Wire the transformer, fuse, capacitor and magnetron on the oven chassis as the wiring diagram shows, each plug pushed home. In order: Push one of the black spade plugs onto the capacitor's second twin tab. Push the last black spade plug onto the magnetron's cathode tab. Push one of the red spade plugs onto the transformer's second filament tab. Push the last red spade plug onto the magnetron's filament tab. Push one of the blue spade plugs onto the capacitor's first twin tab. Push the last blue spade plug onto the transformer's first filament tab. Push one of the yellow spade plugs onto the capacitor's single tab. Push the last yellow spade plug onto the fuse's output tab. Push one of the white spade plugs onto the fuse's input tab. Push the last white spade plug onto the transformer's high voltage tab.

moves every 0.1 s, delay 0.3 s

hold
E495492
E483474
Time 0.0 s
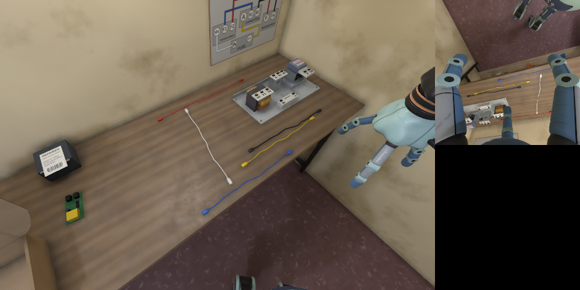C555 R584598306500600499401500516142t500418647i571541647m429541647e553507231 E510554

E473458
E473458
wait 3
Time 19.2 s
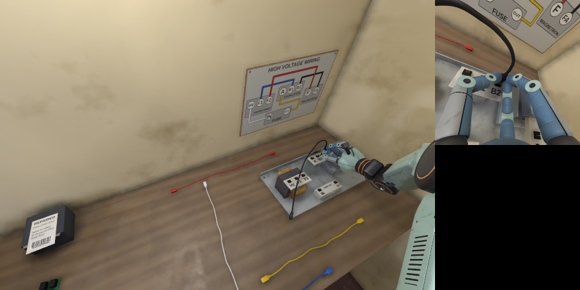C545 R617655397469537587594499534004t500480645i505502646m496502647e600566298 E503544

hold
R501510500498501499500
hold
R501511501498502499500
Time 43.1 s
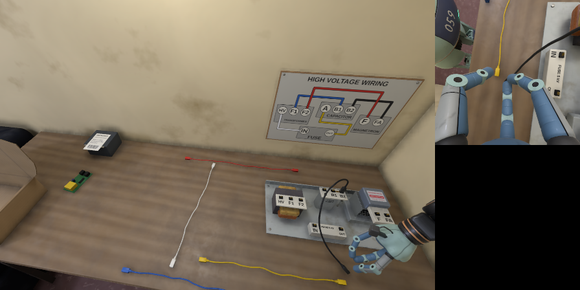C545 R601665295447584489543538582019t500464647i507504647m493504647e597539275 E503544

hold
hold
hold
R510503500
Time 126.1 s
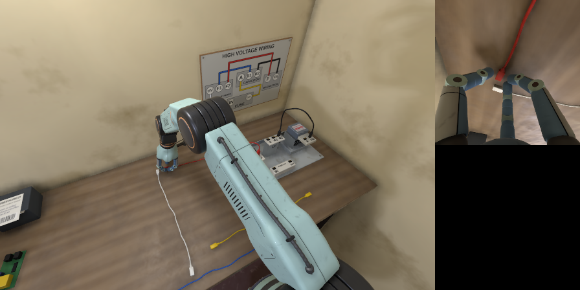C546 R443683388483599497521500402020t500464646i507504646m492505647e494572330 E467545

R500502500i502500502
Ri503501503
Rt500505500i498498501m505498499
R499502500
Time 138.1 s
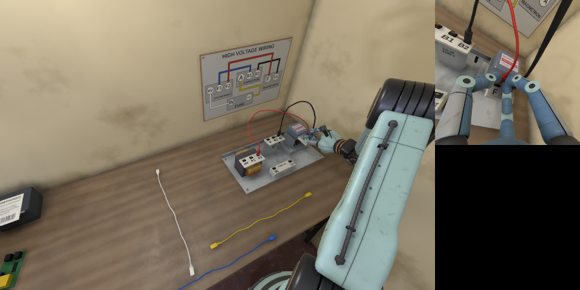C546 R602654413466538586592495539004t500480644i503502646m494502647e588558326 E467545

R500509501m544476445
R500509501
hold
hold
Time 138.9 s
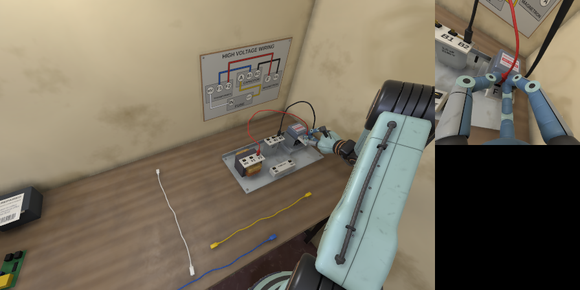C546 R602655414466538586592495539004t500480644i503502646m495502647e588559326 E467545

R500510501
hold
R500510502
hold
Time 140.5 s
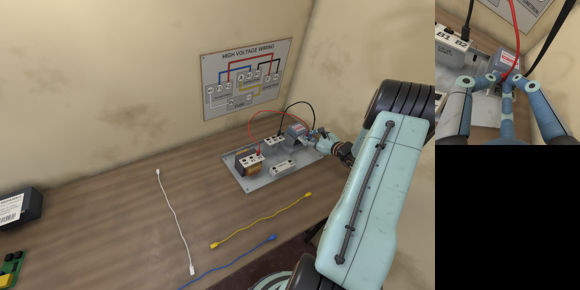C546 R603656413470538588594496534004t500480644i504502646m495502647e588559327 E467545

R501498500
hold
hold
hold
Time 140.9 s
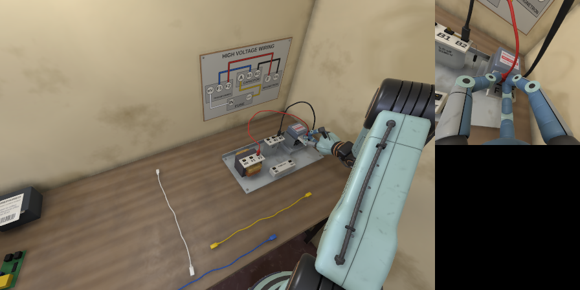C546 R602655413470538587594496534004t500480644i503502646m494502647e587558326 E467545

Rt500502497i484490487m519490485
Rt500478499i504502501m499502499
R500499500t500479498
Rt500476498
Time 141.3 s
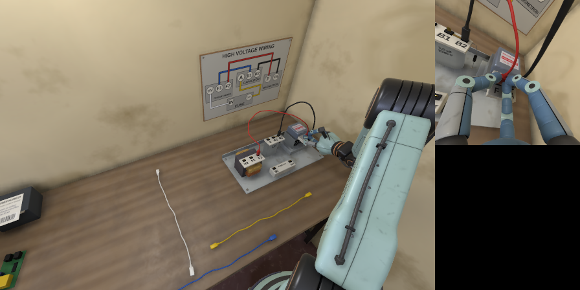C546 R602655413470538588594496534005t500479644i503501646m494502647e587558326 E467545

Rt500496502m501501500
Rt500506504
Rt500510504
hold
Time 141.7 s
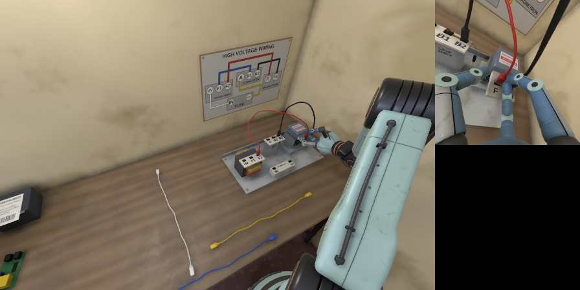C546 R603655413470538588594496534026t500454643i507504647m492504647e587558326 E467545

hold
hold
hold
R505493490
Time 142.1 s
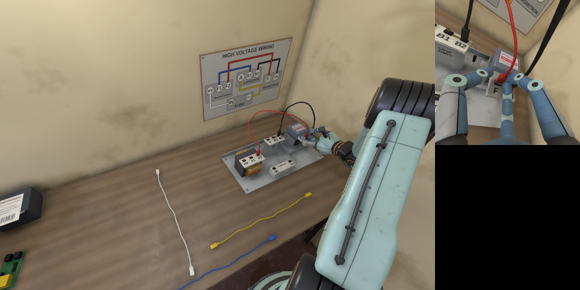C546 R602655413470538588594496534019t500464647i507504647m492504647e587558326 E467545

R509486478499499499500
R504483469497495494500
R494484466494492490500
R480492472492490489500
R469500481492488488500
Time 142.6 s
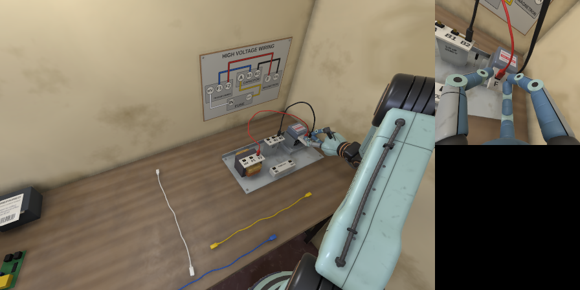C546 R604650405469541586593493537019t500464647i507504647m492504647e587552321 E467545

R464504485492488487500
R464505486491488487500
R463505486491488487500
R463504486492488487500
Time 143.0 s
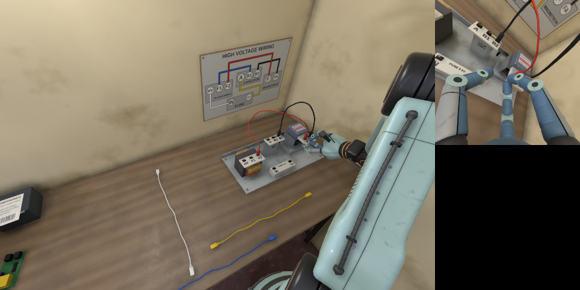C546 R593649394465556575583481552019t500464647i507504647m492504647e580541316 E467545

R462504486491488487500
R462504487491489488500
R463504487492489488500
R463503486492489487500
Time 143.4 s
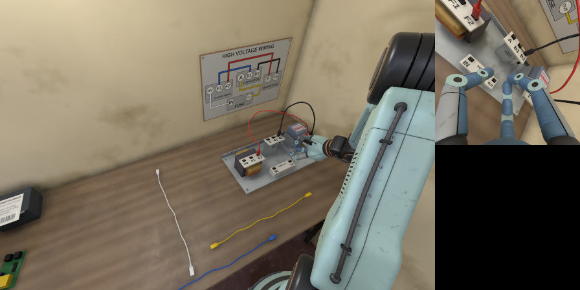C546 R576652387466572561568474569019t500464647i507504647m492504647e567534314 E467545

R463503486492489487500
R463504487491488488500
R463505487491488488500
R462505486491489488500
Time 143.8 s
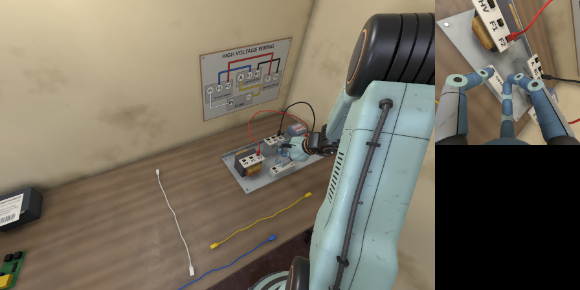C546 R560654381472584546550471582019t500464647i507504647m492504647e555528310 E467545

R462504486492489487500
R462505486492488487500
R462505487492489488500
R462506487492489488500
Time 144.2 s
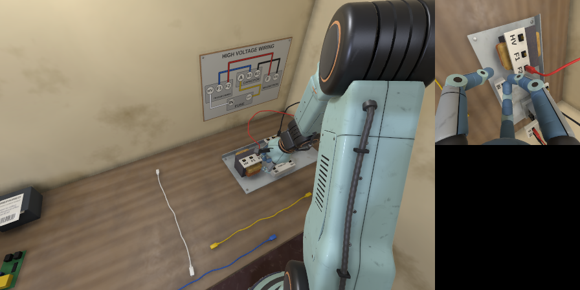C546 R546656375481593532532475591019t500464647i507504647m492504647e546526308 E467545

R463507487492489488500
R463508486491489488500
R463509486491489487500
R465510487492489487500
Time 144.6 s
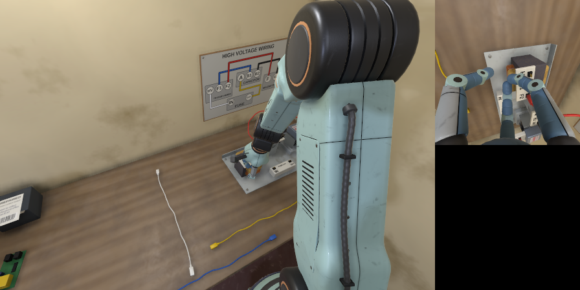C546 R528659368497598518508483598019t500464647i507504647m492504647e532526307 E467545

R470510489493491489500
R476510491495493492500
R482509492496495495500
R485507494497496496500
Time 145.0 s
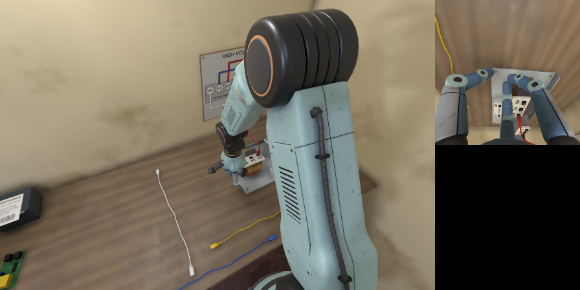C546 R514663362514599507490495599019t500464647i507504647m492504647e521530310 E467545

R491504496
hold
hold
hold
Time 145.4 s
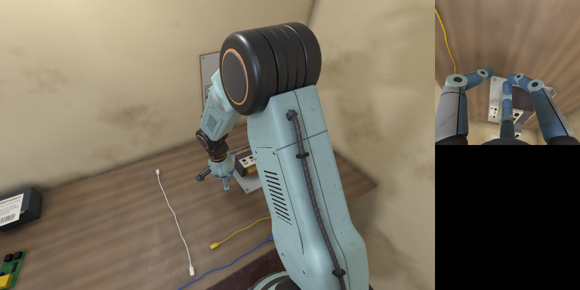C546 R507666359520598504484500599019t500464647i507504647m492504647e515533311 E467545

hold
hold
B494497504
B484493511
B473487518
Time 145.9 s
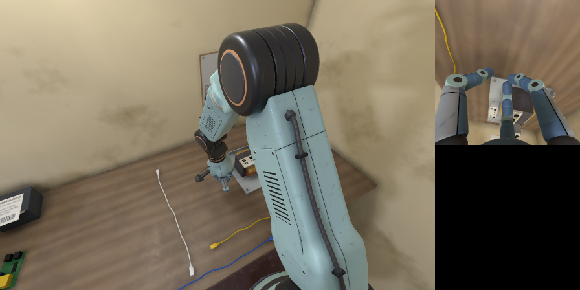C546 R507666359520598504484500599019t500464647i507504647m492504647e515533311 E467545

B464482525
B456478531
B449475536
B444473539
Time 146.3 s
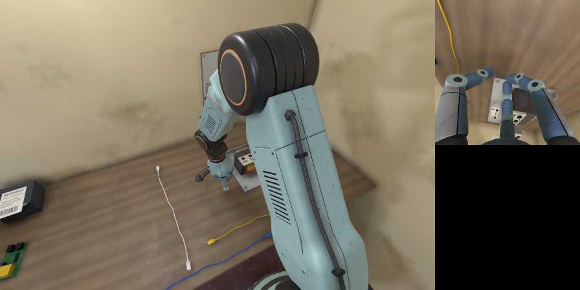C546 R508666359520598503484500599019t500464647i507504647m492504647e518533310 E467545

B443472540
B443471541
B446472539
B449475535
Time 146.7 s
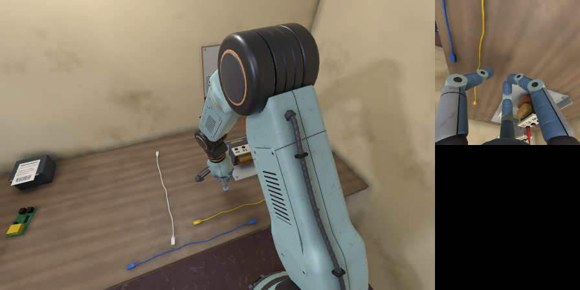C546 R507666359520598504484500599019t500464647i507504647m492504647e518533309 E467545

B455479531
B464483525
B474487519
B484492512
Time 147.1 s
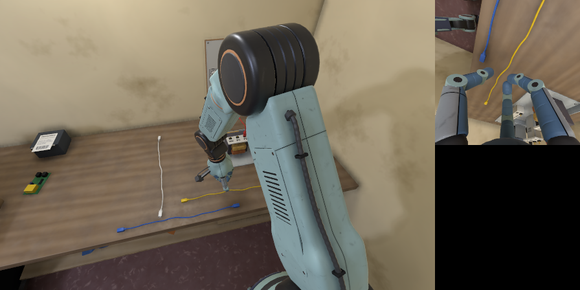C546 R507666359519598504484499599019t500464647i507504647m492504647e516533310 E467545

hold
hold
R498503501 B500500500
R499513500
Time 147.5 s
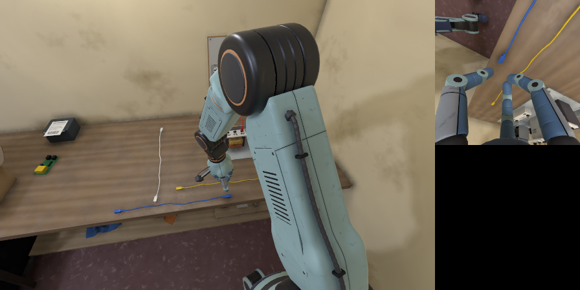C546 R507666359519598504484499599019t500464647i507504647m492504647e515533312 E467545

R500522500
R499523500
R498519500
R500511500
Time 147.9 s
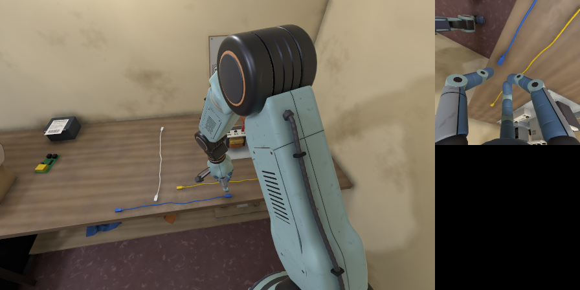C546 R507669359520598504484500599019t500464647i507504647m492504647e514536315 E467545

R500503500500500500500
hold
hold
R503508498499501499500
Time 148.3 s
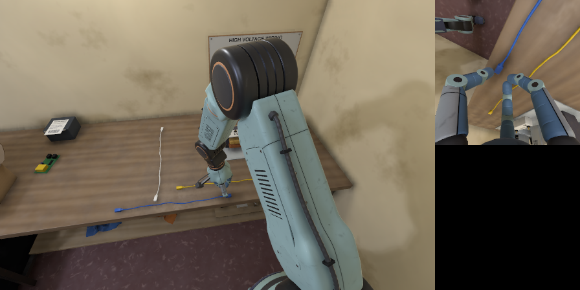C546 R507676359520598504484500599019t500464647i507504647m492504647e512539317 E467545

R506516497
R505519499500501499500
R502518500
R500513500
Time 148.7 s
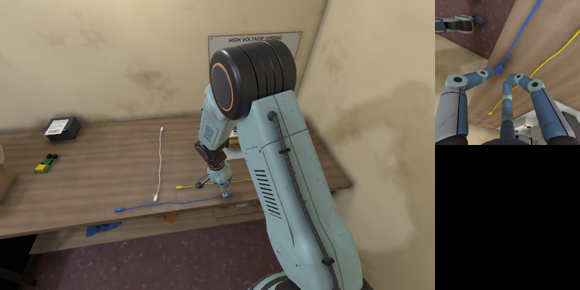C546 R508678359521598502485501599019t500464647i507504647m492504647e512542319 E467545

R500508500
R500504500
Ri501502501
Ri502503502
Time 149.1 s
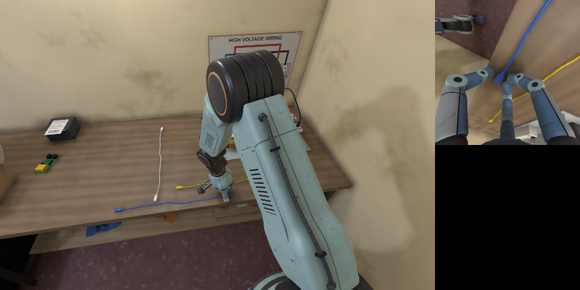C546 R508685359521598503486501599019t500464647i506503646m492504647e510545322 E467545

Ri503503503
Rt500505500i498499501m504498499
hold
Rt500505500
Rt500505500
Rt500505500
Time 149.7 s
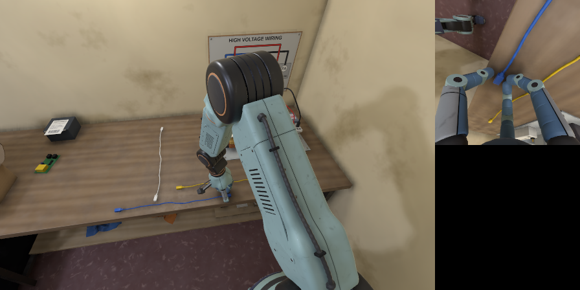C546 R508685359521598502485501599016t500466647i505503646m492503647e510545323 E467545

Rt500505500m505499499
Rt500505500
Rt500506500
Rt500506500i499500500
Rt500506500
R500503501t500506499
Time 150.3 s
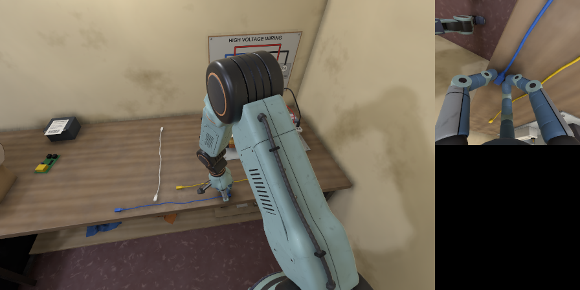C546 R508685358521598502486501599012t500472647i504502646m492503648e510545323 E467545

R500500501t500507499
R500496501t500509496i489494493m515493491
R500490501t500524487i472484475m533482472
R500484500t500529482i465480465m538479462
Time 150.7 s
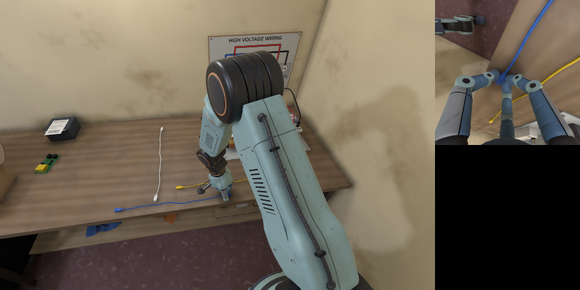C546 R508685358521598502486501599009t500476647i505502647m492503649e510545322 E467545

R500481500
R500481500t500528484
R500488500
hold
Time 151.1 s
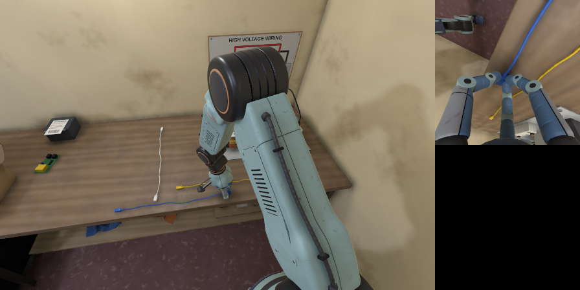C546 R508680358521598503486500599005t500479646i504502646m494502648e512541319 E467545

hold
hold
hold
R502490503503502501500
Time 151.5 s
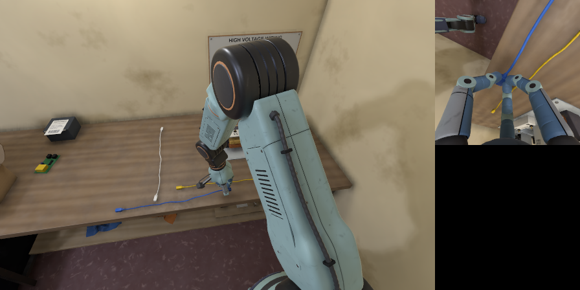C546 R508675358521598503486500599005t500480645i504502646m494502648e513539317 E467545

R505481506506505503500
R509480511508508505500
R512485516509511506500
R513487520509513507500
R513489521509513507500
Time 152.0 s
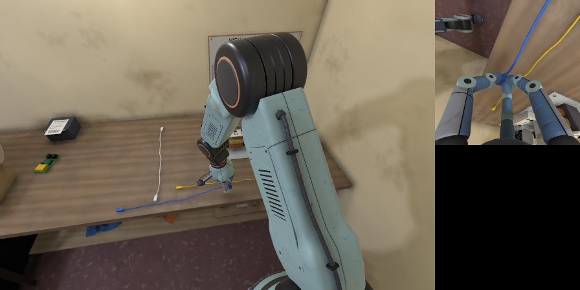C546 R510670361518598508491494599005t500480645i504502646m494502648e516534313 E467545

R513490521510513507500
R514491521510513507500
R514490522510513507500
R514490522510513508500
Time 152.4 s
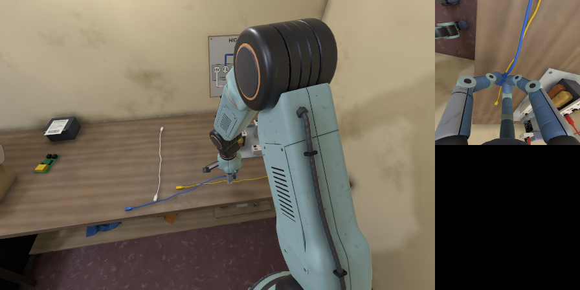C546 R515665370511598518511480597005t500480645i504502646m494502648e522531312 E467545

R514490523510513508500
R515491523509513508500
R515491523509513508500
R515491523509512508500
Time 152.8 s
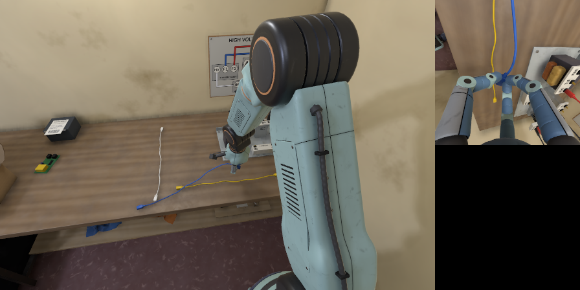C546 R521661380504595531533469589005t500480645i504502646m494502648e527529311 E467545

R513492519508510507500
R510494516507508506500
R509495514506507505500
R511493517506508506500
